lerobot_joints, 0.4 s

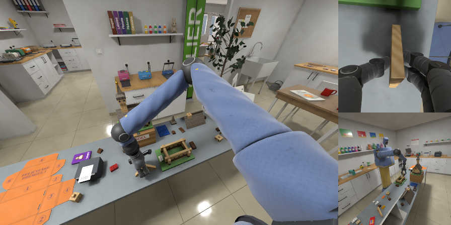R joints 98 5 -120 118 -68 -2 10, 520 52 37, -2 -15 -99, -98 -17 5, 10, tips 0 -17 176, 15 15 177, -15 15 177. Torso joints 678. Base. Camera 142 -22 767, 77 -18 -61, -23 -97 0
{"j1.pos": 98.2, "j2.pos": 4.7, "j3.pos": -119.6, "j4.pos": 117.6, "j5.pos": -68.3, "j6.pos": -1.7, "j7.pos": 10.0, "grip.pos": 6, "thumb_x.pos": 0.0, "thumb_y.pos": -17.0, "thumb_z.pos": 175.6, "index_x.pos": 15.2, "index_y.pos": 15.3, "index_z.pos": 177.5, "middle_x.pos": -15.2, "middle_y.pos": 15.1, "middle_z.pos": 177.4, "t1.pos": 677.6, "forward.pos": 0.0, "left.pos": 0.0, "turn_left.pos": 0.0}

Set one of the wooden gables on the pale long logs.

{"j1.pos": 101.2, "j2.pos": 5.5, "j3.pos": -117.5, "j4.pos": 119.8, "j5.pos": -69.5, "j6.pos": 0.7, "j7.pos": 7.7, "grip.pos": 0, "thumb_x.pos": 0.0, "thumb_y.pos": 8.7, "thumb_z.pos": 162.3, "index_x.pos": 15.2, "index_y.pos": -5.3, "index_z.pos": 168.9, "middle_x.pos": -15.2, "middle_y.pos": -5.8, "middle_z.pos": 168.5, "t1.pos": 677.8, "forward.pos": 0.0, "left.pos": 0.0, "turn_left.pos": 0.0}
